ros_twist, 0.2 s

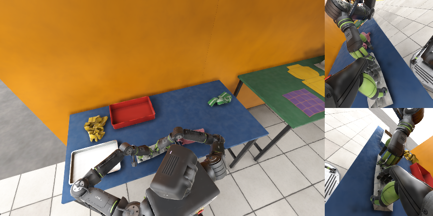R 364 -93 850, -1 1 -100, 35 94 0, 52, tips 15 13 125, 21 81 126, 4 80 125, -13 80 121, -28 83 109. L 378 41 847, 0 0 -100, 9 100 0, 52, tips 15 -13 124, 21 -81 126, 4 -80 125, -13 -81 121, -28 -83 109. Base. Camera -101 150 1909, 59 -31 -74, -48 -88 -2

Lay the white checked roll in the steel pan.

right_twist: {linear: {x: -0.037, y: -0.014, z: 0.042}, angular: {x: 0.00, y: 0.00, z: 0.00}}
right_gripper: {position: 0.053}
right_thumb: {thumb_x: 0.000, thumb_y: 0.000, thumb_z: 0.000}
right_index: {index_x: 0.000, index_y: 0.000, index_z: 0.000}
right_middle: {middle_x: 0.000, middle_y: 0.000, middle_z: 0.000}
right_ring: {ring_x: 0.000, ring_y: 0.000, ring_z: 0.000}
right_little: {little_x: 0.000, little_y: 0.000, little_z: 0.000}
left_twist: {linear: {x: -0.034, y: 0.022, z: 0.030}, angular: {x: 0.00, y: 0.00, z: 0.00}}
left_gripper: {position: 0.052}
left_thumb: {thumb_x: 0.000, thumb_y: 0.000, thumb_z: 0.000}
left_index: {index_x: 0.000, index_y: 0.000, index_z: 0.000}
left_middle: {middle_x: 0.000, middle_y: 0.000, middle_z: 0.000}
left_ring: {ring_x: 0.000, ring_y: 0.000, ring_z: 0.000}
left_little: {little_x: 0.000, little_y: 0.000, little_z: 0.000}
cmd_vel: {linear: {x: 0.000, y: 0.000}, angular: {z: 0.00}}
